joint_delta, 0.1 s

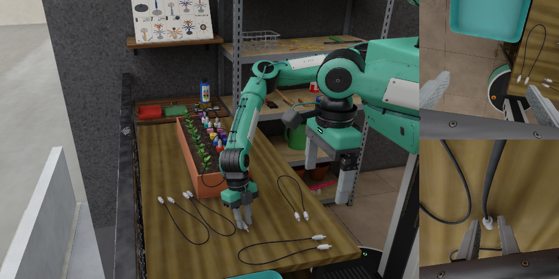R joints 87 4 -118 65 115 -54 119, 638 68 845, -10 24 -96, -92 -38 0, 25. L joints 120 58 -106 95 -74 98 -144, 580 382 1200, 0 0 -100, 0 -100 0, 110. Torso joints 682. Base. Camera 902 882 1569, -17 -88 -45, -98 20 -2

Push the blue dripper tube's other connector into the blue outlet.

R500499500500500499501475
